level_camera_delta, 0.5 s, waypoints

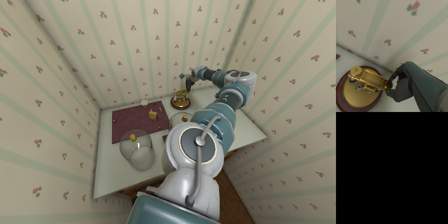R 159 557 730, 1 100 -2, -14 2 99, 9, tips 14 28 125, 18 61 125, 7 44 69, -10 42 62, -22 41 56. Base. Head -73 49. Camera 698, 0 75 66, 100 0 0

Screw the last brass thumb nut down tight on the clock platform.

R499501500501500500503t488500500i510501500m500500499r500500500l500500500 B500500500 E502500
